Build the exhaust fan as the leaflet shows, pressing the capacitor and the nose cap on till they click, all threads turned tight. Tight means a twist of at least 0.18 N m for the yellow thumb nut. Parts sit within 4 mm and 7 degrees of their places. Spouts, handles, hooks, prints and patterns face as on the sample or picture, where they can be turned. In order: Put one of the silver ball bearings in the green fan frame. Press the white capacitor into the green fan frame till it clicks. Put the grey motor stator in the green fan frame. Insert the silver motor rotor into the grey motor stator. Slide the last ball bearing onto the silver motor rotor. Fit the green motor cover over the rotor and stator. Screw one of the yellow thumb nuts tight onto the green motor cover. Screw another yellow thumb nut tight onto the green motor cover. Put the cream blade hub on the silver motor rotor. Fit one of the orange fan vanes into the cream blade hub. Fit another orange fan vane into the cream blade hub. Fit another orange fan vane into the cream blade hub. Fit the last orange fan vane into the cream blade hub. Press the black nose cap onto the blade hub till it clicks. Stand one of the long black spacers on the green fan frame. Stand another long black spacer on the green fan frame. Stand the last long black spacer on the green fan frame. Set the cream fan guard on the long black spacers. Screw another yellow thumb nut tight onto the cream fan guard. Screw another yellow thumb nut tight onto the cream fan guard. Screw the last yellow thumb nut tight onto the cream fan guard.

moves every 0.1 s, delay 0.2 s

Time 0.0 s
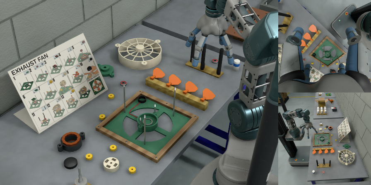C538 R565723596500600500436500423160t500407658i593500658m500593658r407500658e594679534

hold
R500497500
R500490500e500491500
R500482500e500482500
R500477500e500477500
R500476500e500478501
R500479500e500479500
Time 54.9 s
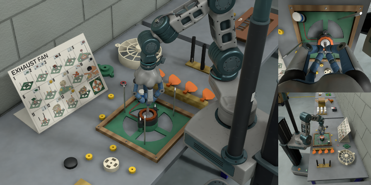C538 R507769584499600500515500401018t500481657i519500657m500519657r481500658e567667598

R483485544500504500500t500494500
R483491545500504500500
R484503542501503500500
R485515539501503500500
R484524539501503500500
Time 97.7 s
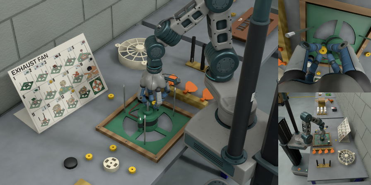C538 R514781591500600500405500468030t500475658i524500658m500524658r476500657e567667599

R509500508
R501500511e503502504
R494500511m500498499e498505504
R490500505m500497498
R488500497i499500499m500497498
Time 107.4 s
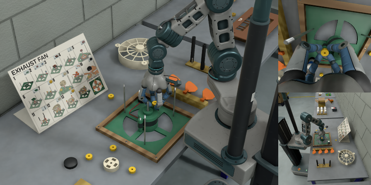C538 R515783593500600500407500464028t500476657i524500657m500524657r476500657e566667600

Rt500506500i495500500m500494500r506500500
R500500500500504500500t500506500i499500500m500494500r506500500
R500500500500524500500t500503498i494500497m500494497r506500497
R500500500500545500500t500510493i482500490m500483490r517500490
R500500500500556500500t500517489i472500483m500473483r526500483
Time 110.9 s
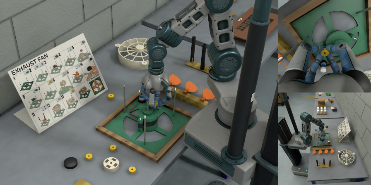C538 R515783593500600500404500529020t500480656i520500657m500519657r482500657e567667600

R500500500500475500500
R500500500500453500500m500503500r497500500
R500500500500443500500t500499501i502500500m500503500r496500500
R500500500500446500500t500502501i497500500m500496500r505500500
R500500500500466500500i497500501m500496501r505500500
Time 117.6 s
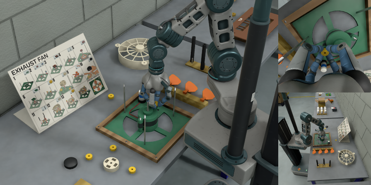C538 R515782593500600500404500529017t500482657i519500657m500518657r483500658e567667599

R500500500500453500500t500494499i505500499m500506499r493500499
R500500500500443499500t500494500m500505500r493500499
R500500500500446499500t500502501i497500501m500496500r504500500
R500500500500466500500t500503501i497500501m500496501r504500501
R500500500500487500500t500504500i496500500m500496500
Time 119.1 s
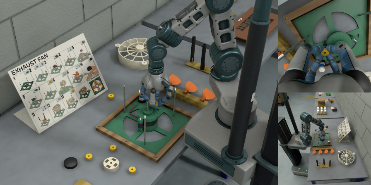C538 R515783593501600500403500526016t500482656i519500657m500517657r484500657e567668600

R500499500500502500500t500521487i466500477m500466476r534500476
R500499500500503500500t500508497i487500494m500487494r513500494
Rt500499500i501500500m500501500r499500500
R500499500500496500500t500497500i503500500m500503500r497500500
R500499500500475500500t500496499i505500499m500505499r495500499
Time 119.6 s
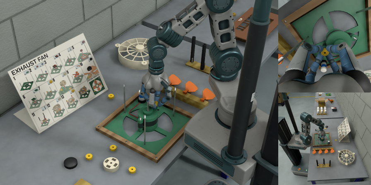C538 R515783593500600500404500529017t500482656i519500657m500518657r483500657e567668600

R500500500500453500500
R500500500500443500500t500498500
R500500500500446499500t500502501i497500501m500496501r504500500
R500500500500466499500t500502501i498500501m500497501r504500500
R500500500500487500500t500503501i497500501m500496501
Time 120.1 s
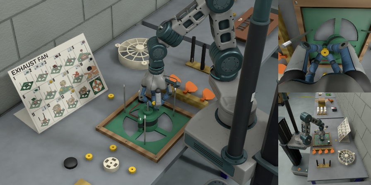C538 R515782593500600500404500474027t500477656i525500656m500523657r478500657e567668600

Rt500504500i496500500m500499500r504500500
R500500500500504500500t500505500i495500500r499500500
R500500500500524500500t500501500i499500500m500497499r501500500
R500500500500545500500t500511494i482500491m500479490r518500490
R500500500500555500500t500522486i467500477m500464476r535500476
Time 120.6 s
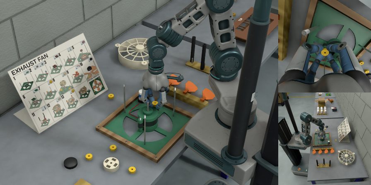C538 R515782593500600500413500451021t500481658i521500658m500521658r481500658e567668600

R500500500500553500500t500529479i457500465m500455464r543500465
R500499500500534500500t500528481i458500467
R499499500500514500500m500457465
Rr541500467
hold
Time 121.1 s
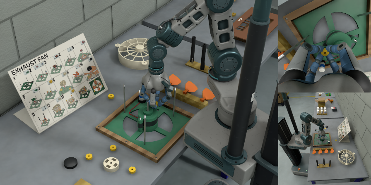C538 R515783593500600500403500524016t500483656i519500657m500518657r483500656e567667600

Rt500521487i467500478m500466476r533500477
R499498500500501500500t500508496i488500494m500487494r512500494
R499498500500498500500t500499500i501500500m500501500r499500500
R499498500500477500500t500497500i503500500m500503500r497500500
R500499500500453500500t500496500i504500500m500504500r496500500
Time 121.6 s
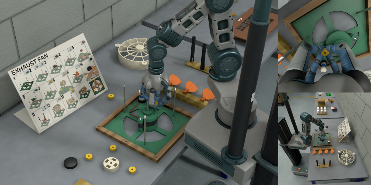C538 R515782593500600500404500527019t500481656i520500657m500519658r482500657e567667600

R500500500500442500500
R500500500500444500500t500498501i496500500m500495500r499500500
R500500500500464500500t500498501i496500500m500495500r499500500
R501500500500490500500m500495500
R501500500500522500500t500501499i498500499m500497498r502500499
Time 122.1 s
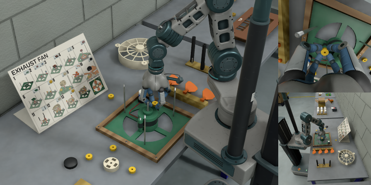C538 R515782593500600500416500446024t500476657i521500657m500519658r478500657e567667600

R501500500500547499500t500506498i492500496m500492495r508500497
R500500501500558499500t500509496i487500493m500486492r513500494
R500500501500557500500t500508496i486500493m500485492r513500494e502502501
R501500501500537500500t500504498i491500496m500491495r508500496
R501499501500510500500t500499501i500500499m500500499r500500499
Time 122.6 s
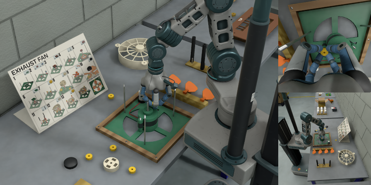C538 R515782593500600500400500507019t500480656i519500656m500518657r481500656e566667599

R500500501500478500500t500495502i506500501m500507501r494500502
R500500501500453500500t500495502i506500501m500507501r494500502
R501500500500442500500t500495501i506500501m500507501r494500502
R500500499500443500500t500504500i497500500m500496500r504500500
R500499499500463500500i496500500m500495500r505500500
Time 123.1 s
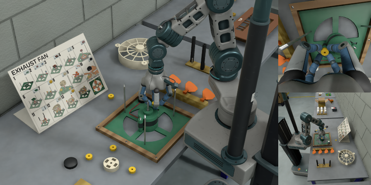C538 R515782593500600500401500484029t500475657i524500657m500524657r476500657e567668600

R500499500500490500500
R500500500500522500500t500505500i496500500m500495500r505500500
R500500500500547500500i496500500
R500500500500559500500t500501499i499500499m500498499r502500499
R499501500500556500500t500502498i497500498m500497498r503500498
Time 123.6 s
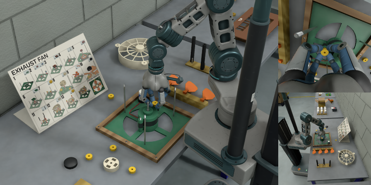C538 R515782593500600500406500465021t500480658i521500658m500520658r480500658e567668600

R499501500500536500500t500501499i499500499m500499499r501500499
R500500500500510500500t500499500i501500500m500501500r499500500
R500500500500478500500t500497500i504500500m500504500r496500500
R500500500500453500500t500495500i506500500m500506500r494500500
R500500500500442500500t500495500i504500500
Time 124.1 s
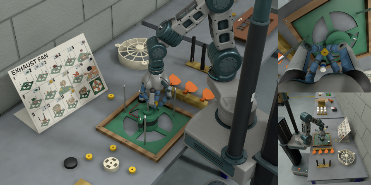C538 R515782593500600500403500523022t500479658i521500657m500521658r480500658e567667600

R500500500500444500500t500505500i496500500m500494500r505500500
R500500500500464500500t500505500i496500500m500494500r506500500
R500500500500490500500t500505500i496500500
R500500500500522500500t500501500i495500501m500496500r504500500
R500500500500547500500i495500500m500499499r501500499
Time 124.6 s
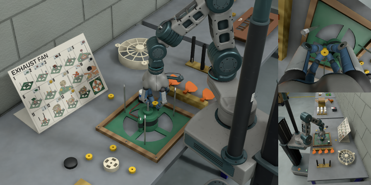C538 R515782593500600500416500446022t500479658i522500657m500520658r480500658e567667600

R500500500500558500500t500503499i498500499m500496498r504500498
R500500500500556500500t500507497i493500496m500491496r509500496
R500500500500536500500t500510495i488500493m500485493r515500493
R500500500500514500500t500511495i485500492m500483492r517500492
Ri486500493m500484492r516500492
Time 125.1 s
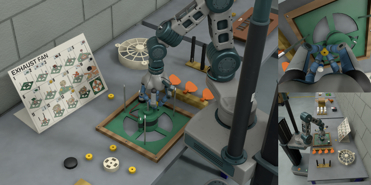C538 R515782593500600500403500523019t500480658i520500657m500519658r481500658e567667599

hold
Rt500507496i490500495m500488494r512500494
Rt500503499i497500498m500496498r504500498
R500499500500496500500t500499500i501500500m500501500r499500500
R500499500500476500500t500497500i503500500m500503500r497500500
R500500500500454500500t500495500i505500500m500505500r495500500
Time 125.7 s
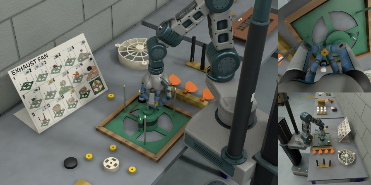C538 R515782593500600500404500528020t500480657i520500657m500519658r481500658e567667599

R500500500500442500500t500495500i506500500m500506500r494500500
R500500500500444500500t500504500i496500500m500495500r504500500
R500500500500464500500t500505500i496500500m500494500r505500500
R500500500500490500500t500505500
R500500500500522500500i495500500m500499499r504500500
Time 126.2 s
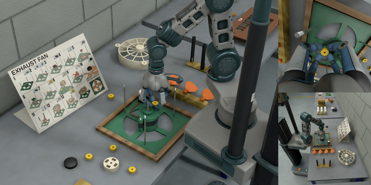C538 R515782593500600500414500449025t500478658i523500657m500521658r478500658e567667599

R500500500500547500500t500503499i497500499m500495498r504500498e501502501
R500500500500558500500t500506497i492500496m500489495r510500495
R500500500500556500500i492500496
R500500500500536500500t500502499i497500499m500497499r503500499
R500500500500511500500t500498501i502500501m500502501r498500501
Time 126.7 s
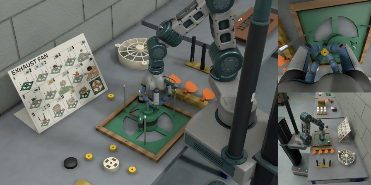C538 R515782593500600500401500517019t500480657i520500657m500518658r482500657e567668600

R500500500500478500500t500496501i504500501m500505501r496500501
R499500500500453500500t500494500i506500500m500506500r494500500
R500500500500442500500m500506499r493500499
R501500500500444500500t500506499i494500499m500494499r505500499
R500500500500464500500t500506500i494500500m500493500r506500500
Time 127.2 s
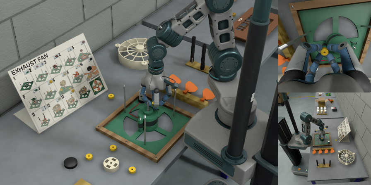C538 R515782593500600500404500473031t500475658i525500658m500524658r476500658e567668600

R500500500500490500500m500494500r506500500
R500500500500522500500i499500500
R500500500500547500500t500505498i493500497m500493497r506500497
R500500500500558500500t500508496i488500494m500488494r511500494
R500500500500556500500t500511494i484500492m500484491r515500492
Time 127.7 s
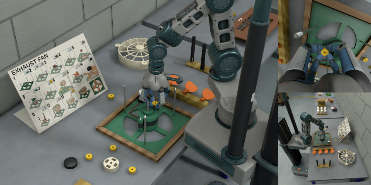C538 R515782593500600500406500465021t500480658i521500658m500520659r481500658e567667600

R500500500500536500500
R500499500500514500500t500509495i486500493
Rt500508496i488500494m500487493r511500494
Rt500506497i490500495m500490495r509500495
Rt500505498i493500497m500492497r507500497
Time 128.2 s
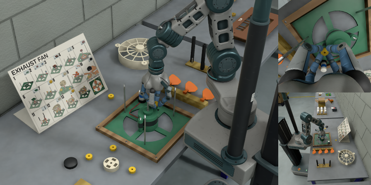C538 R515782593500600500404500529018t500481657i519500657m500518657r482500657e567667599

Rt500502499i498500499m500497499r503500499
R500499500500496500500t500499500i501500500m500501500r499500500
R499500500500476500500t500497500i503500500m500503500r497500500
R500500500500453500500t500496500i504500500m500504500r496500500
R500500500500442500500
R500500500500444500500t500499500i495500500m500495500r505500500
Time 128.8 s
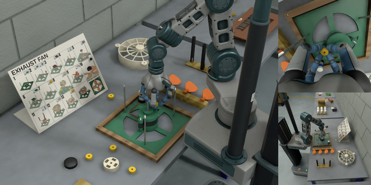C538 R515782593500600500400500505024t500478657i522500657m500521658r479500657e567667599

R500500500500464500500i495500500r505500500
R500500500500490500500i495500500r505500500
R501500500500522500500t500501499i497500498m500497498r502500498
R501500500500547499500t500505498i492500496m500491495r508500496
R500500500500559499500t500509497i486500493m500486492r514500493e501502501
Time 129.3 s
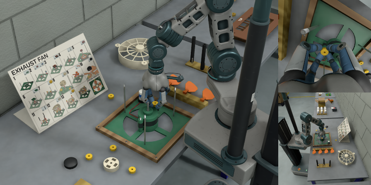C538 R515782593500600500414499449023t500476657i521500658m500519659r481500658e567667600

R500500500500557500500t500508497i485500493m500485492r515500493
R501499500500536501500t500504498i491500495m500491495r510500495
R500499500500510500500t500499500i499500498m500500498r500500498
R500499500500478500500t500495501i506500500m500507500r494500500
R500499500500453500500t500495502i506500501m500508501r493500501
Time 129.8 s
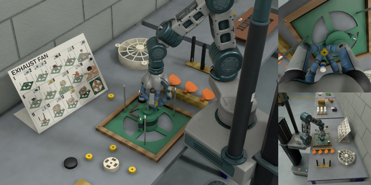C538 R515782593500600500404500528019t500479656i519500657m500518657r482500657e567668600

R500500500500441500500i506500501m500508501r493500501
R500500500500444500500t500503501i497500501m500497501r503500501
R500500500500464500500t500505500m500495500r505500500
R500500500500490500500t500506500i495500500
R500500500500522500500t500506500i494500500m500494500r506500500
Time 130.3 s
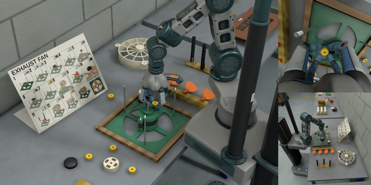C538 R515782593500600500416500446025t500478658i522500658m500522658r478500658e567668600

R500500500500547500500t500503498i496500498m500496498r504500498
R500500500500558500500t500505497i491500496m500492496r508500496
R500500500500556500500t500508495i487500493m500488493r512500493
R500499500500536500500t500509495i486500492m500486493r513500493
R500499500500514500500i485500492r513500493
